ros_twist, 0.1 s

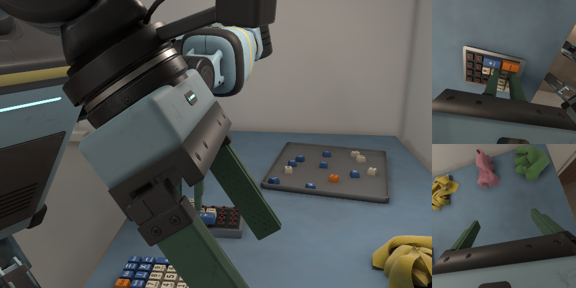R 690 -207 209, 52 22 -83, 39 -92 1, 110. L 384 156 44, 0 0 -100, -90 -43 0, 23. Base. Camera 805 -443 363, -50 82 -28, 85 52 1

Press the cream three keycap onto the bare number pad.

right_twist: {linear: {x: 0.000, y: 0.000, z: 0.000}, angular: {x: 0.00, y: 0.00, z: 0.00}}
right_gripper: {position: 0.110}
left_twist: {linear: {x: 0.000, y: 0.000, z: 0.007}, angular: {x: 0.00, y: 0.00, z: 0.00}}
left_gripper: {position: 0.023}
cmd_vel: {linear: {x: 0.000, y: 0.000}, angular: {z: 0.00}}
